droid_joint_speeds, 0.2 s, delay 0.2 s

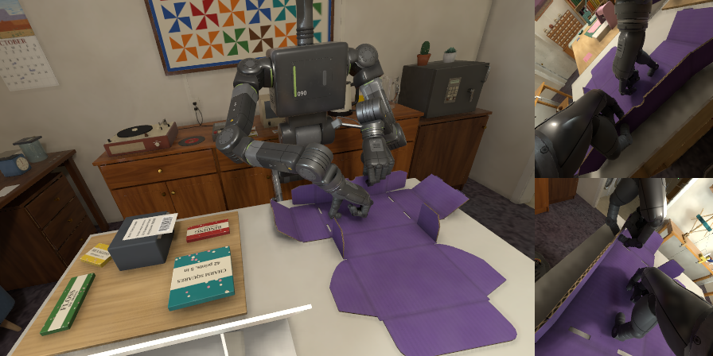R joints 57 21 -57 71 82 -72 -52, 513 -41 -1, 0 0 -100, 4 100 0, 30, tips 16 16 107, 16 78 107, 7 44 74, -10 40 66, -21 39 59. L joints 29 13 -38 117 11 -97 30, 437 52 44, 1 0 -100, -97 24 -1, 0, tips 18 -35 106, 19 -50 107, 7 -45 63, -10 -42 57, -21 -42 51. Torso joints 340. Base. Camera 1023 -314 458, -87 9 -49, 16 98 -10

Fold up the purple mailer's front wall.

[0.12, 0.12, 0.09, 0.30, 0.01, -0.16, 0.41, 0.57, 0.003, -0.019, 0.024, -0.004, 0.028, 0.026, 0.000, 0.000, 0.000, 0.000, 0.000, 0.000, 0.000, 0.000, 0.000, 0.00, 0.00, 0.00, 0.01, 0.00, 0.00, 0.00, 1.00, 0.000, 0.000, 0.000, 0.000, 0.000, 0.000, 0.000, 0.000, 0.000, 0.000, 0.000, 0.000, 0.000, 0.000, 0.000, 0.000, 0.000, 0.000, 0.00]
